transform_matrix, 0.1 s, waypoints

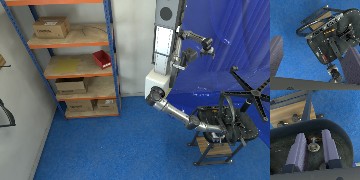R 636 -29 98, 0 0 -100, -86 -51 0, 24. L 282 451 639, 25 22 -94, 97 -9 24, 94. Base. Camera 385 -1086 1585, -37 60 -72, 86 51 -1
right matrix: 0.506 -0.863 0.002 0.636 -0.863 -0.506 0.001 -0.029 0.001 -0.002 -1.000 0.098; gripper: 0.024
left matrix: 0.034 0.968 0.250 0.282 0.970 -0.092 0.224 0.451 0.240 0.235 -0.942 0.639; gripper: 0.094
base: 0.000 0.000 0.000

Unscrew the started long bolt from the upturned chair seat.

right matrix: 0.257 -0.966 0.002 0.635 -0.966 -0.257 0.000 -0.028 0.000 -0.002 -1.000 0.098
left matrix: 0.034 0.968 0.250 0.282 0.970 -0.092 0.224 0.451 0.240 0.235 -0.942 0.640
